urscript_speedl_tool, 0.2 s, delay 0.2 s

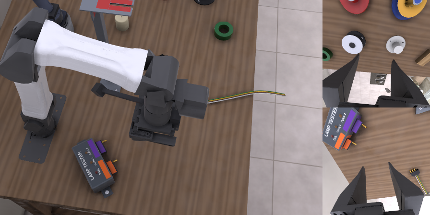R -55 859 358, -4 100 -2, 20 2 98, 55. L 138 855 925, 5 100 -1, 24 0 97, 75. Camera 975, 0 90 43, 100 0 0

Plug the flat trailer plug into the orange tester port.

speedl(in_tool([-0.246, 0.004, 0.060, 0.00, 0.00, 0.00]), a=5) # right
rq_move(68) # right
speedl(in_tool([0.000, 0.000, 0.000, 0.00, 0.00, 0.00]), a=5) # left
rq_move(0) # left
